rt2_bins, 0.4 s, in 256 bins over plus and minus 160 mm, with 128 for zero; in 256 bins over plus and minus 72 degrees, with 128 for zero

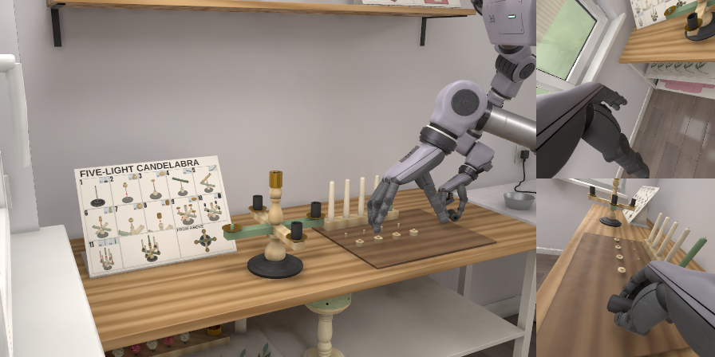R 17 -440 64, -2 34 -94, 100 7 0, 22, tips 15 29 124, 22 65 125, 5 66 125, -12 43 56, -28 40 51. L 317 326 304, -15 17 -97, -99 4 16, 96, tips 15 12 123, 26 -105 124, 5 -106 125, -16 -106 122, -40 -102 103. Base. Camera 509 1230 618, 7 -96 -26, -100 -7 0

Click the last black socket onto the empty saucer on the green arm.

0 128 128 128 128 128 128 237 128 128 128 128 128 128 128 128 128 128 128 128 128 128 128 128 128 128 128 128 128 0 128 128 128 128 128 128 128 128 128 128 128 128 128 128 128 145 155 128
